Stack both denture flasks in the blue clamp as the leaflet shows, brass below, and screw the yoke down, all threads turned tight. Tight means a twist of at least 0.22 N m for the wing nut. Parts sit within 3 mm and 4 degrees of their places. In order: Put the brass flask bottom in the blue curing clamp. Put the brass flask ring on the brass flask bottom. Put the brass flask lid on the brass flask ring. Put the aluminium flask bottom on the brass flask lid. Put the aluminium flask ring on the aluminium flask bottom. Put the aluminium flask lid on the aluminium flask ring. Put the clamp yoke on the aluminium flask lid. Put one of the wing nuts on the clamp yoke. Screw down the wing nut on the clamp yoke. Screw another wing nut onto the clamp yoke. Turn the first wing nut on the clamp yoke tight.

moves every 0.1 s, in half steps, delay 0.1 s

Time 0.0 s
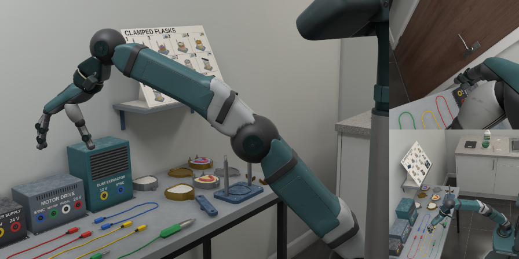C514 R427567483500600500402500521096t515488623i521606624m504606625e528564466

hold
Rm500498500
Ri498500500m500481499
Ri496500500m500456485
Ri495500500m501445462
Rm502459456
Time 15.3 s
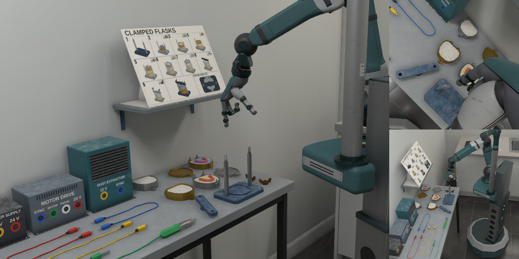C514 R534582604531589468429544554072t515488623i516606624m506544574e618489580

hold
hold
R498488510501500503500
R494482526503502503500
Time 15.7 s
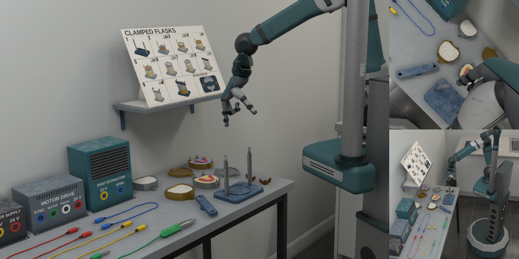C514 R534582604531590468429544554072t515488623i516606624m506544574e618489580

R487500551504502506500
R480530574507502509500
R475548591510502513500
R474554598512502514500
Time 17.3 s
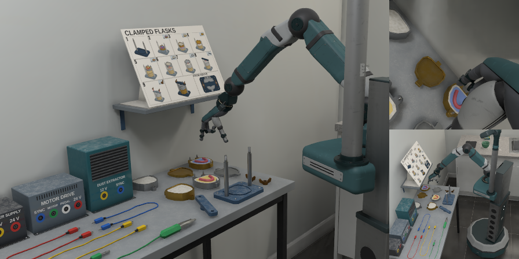C514 R515618673508600499421507561072t515488623i516606624m506544574e588509613

R472558597521494507500
R472558597519494506500
R472558597520494504500
R474558593520494504500
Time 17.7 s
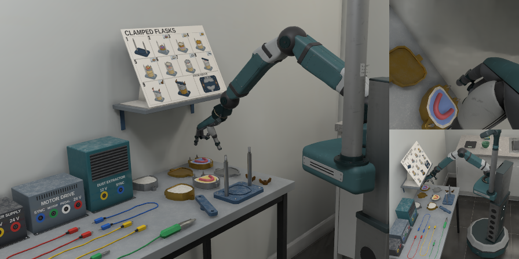C514 R509629693505599513418496558072t515488623i516606624m506544574e582523624

R480558574517496505500
R485552550512498503500
R494532526
R497510507504500502500
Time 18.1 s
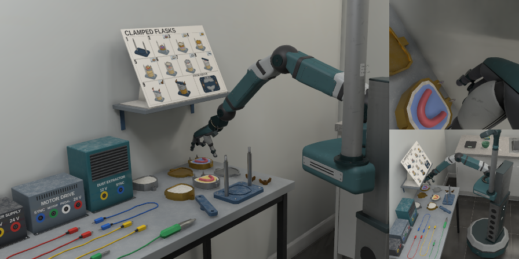C514 R504642710502597524417489554072t515488623i516606624m506544574e578539633

R500500500
hold
R500502500499500497500
R496514500491498490500
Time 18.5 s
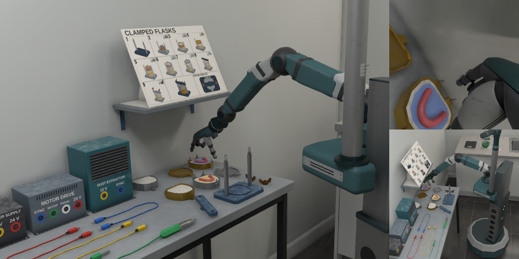C514 R504642710502597525417488554072t515488623i516606624m506544574e577540633

R493530501485498485500
R493542501486500487500
R497542501
R501526498
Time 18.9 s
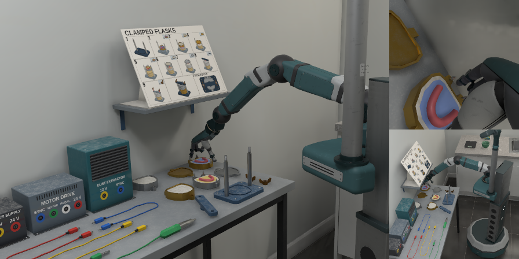C514 R504649710510598516416499554072t515488623i516606624m506544574e575547635

hold
hold
R500500500t500505501i500495501
Rt500512501i500489501
Rt500508501i500492501
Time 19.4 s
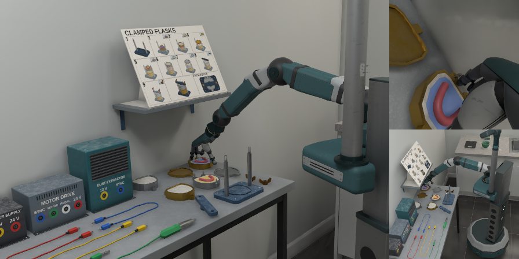C514 R504651710509598516416499554072t515488623i515605624m506544574e575549635

Rt501506500i500494500
Rt501503501i500495501
Rt500508502i500491502m500500498
Rt500512502i500487502m500500497
Rt500513502m500500497
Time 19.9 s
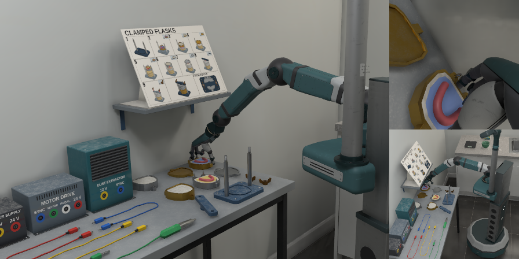C514 R504651710509598516416499554060t515496624i515597625m506544573e575549635

Rm500500497
R502500501494508504500m500500497
R501500503488518508500m500500497
R503500503484528513500m500500497
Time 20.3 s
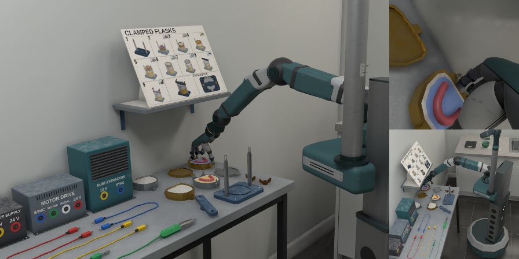C514 R504651710509598515417499556059t514497625i515596625m506544569e575549636

R505500504482534516500
R506500502483532515500m500500497
R504500502486524512500
R504500502492514508500t504511501m500500497
